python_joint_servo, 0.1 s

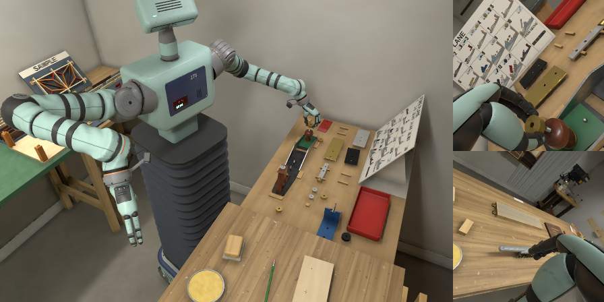R joints 30 114 -28 118 -122 73 -136, 396 -465 420, 0 0 -100, 87 -50 0, 81, tips 13 -10 103, 18 89 104, 3 90 105. L joints -29 49 19 100 67 -53 16, 265 570 104, 0 0 -100, -96 -26 0, 19, tips 12 -22 104, 20 -54 105, 5 -54 105. Torso joints 432. Base. Camera 946 -677 1081, -55 54 -63, 72 69 -5
right.servo_j([0.520, 1.983, -0.483, 2.055, -2.123, 1.276, -2.381])
right.gripper.move(0.081)
right.move_thumb(0.013, -0.010, 0.103)
right.move_index(0.018, 0.089, 0.104)
right.move_middle(0.003, 0.090, 0.105)
left.servo_j([-0.514, 0.847, 0.336, 1.739, 1.162, -0.931, 0.284])
left.gripper.move(0.019)
left.move_thumb(0.012, -0.022, 0.104)
left.move_index(0.020, -0.054, 0.105)
left.move_middle(0.005, -0.054, 0.105)
torso.move(0.432)
base.move(0.000, 0.000, 0.000)

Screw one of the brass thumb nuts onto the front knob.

left.servo_j([-0.515, 0.838, 0.332, 1.751, 1.146, -0.934, 0.297])
left.gripper.move(0.004)
left.move_thumb(0.013, -0.038, 0.100)
left.move_index(0.019, -0.046, 0.102)
left.move_middle(0.005, -0.046, 0.102)
